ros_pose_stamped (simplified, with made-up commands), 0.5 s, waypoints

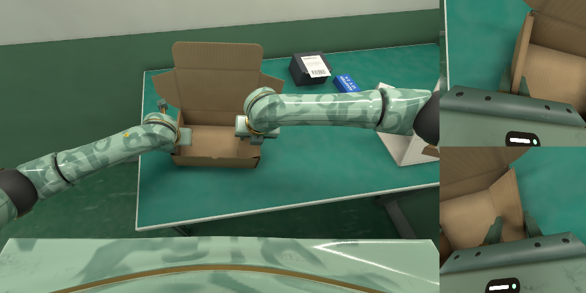R 453 -97 63, 29 -1 -96, -5 -100 0, 45. L 468 134 26, 47 -2 -88, -4 -100 1, 9. Base. Camera 118 0 595, 49 0 -87, 0 -100 0
right_pose: {position: {x: 0.4532, y: -0.0966, z: 0.0630}, orientation: {x: 0.989, y: -0.026, z: 0.145, w: 0.002}}
right_gripper: {position: 0.0445}
left_pose: {position: {x: 0.4685, y: 0.1338, z: 0.0257}, orientation: {x: 0.971, y: -0.019, z: 0.240, w: 0.007}}
left_gripper: {position: 0.0095}
base: {forward: 0.0000, left: 0.0000, turn_left: 0.000}

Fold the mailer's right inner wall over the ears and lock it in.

right_pose: {position: {x: 0.4574, y: -0.1058, z: 0.0320}, orientation: {x: 0.971, y: -0.023, z: 0.237, w: 0.006}}
right_gripper: {position: 0.0178}
left_pose: {position: {x: 0.4689, y: 0.1331, z: 0.0193}, orientation: {x: 0.970, y: -0.019, z: 0.243, w: 0.009}}
left_gripper: {position: 0.0088}
base: {forward: 0.0000, left: 0.0001, turn_left: 0.000}
